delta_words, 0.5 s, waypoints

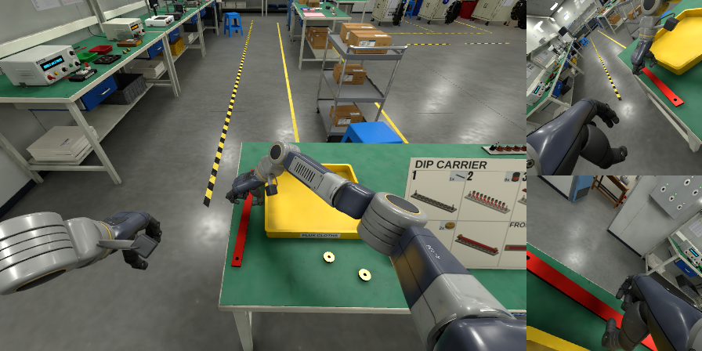R -57 586 485, 0 100 0, -100 0 9, 23, tips 16 21 106, 17 73 107, 6 44 74, -10 41 66, -22 39 60. L -240 440 241, 0 100 0, 0 0 -100, 42, tips 15 -18 125, 23 -75 125, 6 -75 125, -10 -40 66, -21 -39 60. Base. Head 0 43. Camera 612, 0 68 73, 100 0 0

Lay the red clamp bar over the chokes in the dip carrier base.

R down 32 tipaway 0t500500500i499500500m500500499r500500499l500500500 L right 0 tipaway 0 close 1t500500500i500500500m500500500r500500500l500500500 B500500500 E501500
